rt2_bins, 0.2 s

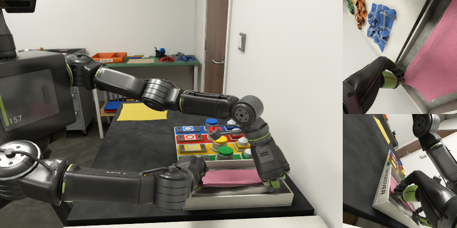R 553 179 53, 17 56 -81, -53 75 40, 0, tips 15 39 126, 25 50 126, 8 52 127, -10 43 56, -22 42 51. L 723 305 55, 19 58 -79, -53 74 41, 0, tips 15 -40 125, 24 -53 125, 7 -52 127, -10 -43 55, -22 -42 51. Base. Camera 807 -314 494, -52 76 -38, 83 56 -2

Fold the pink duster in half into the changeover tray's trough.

0 130 126 125 131 128 128 253 128 128 128 128 128 128 128 128 128 128 128 128 128 128 128 130 126 125 131 129 128 255 128 128 128 128 128 128 128 128 128 128 128 128 128 128 128 128 128 128
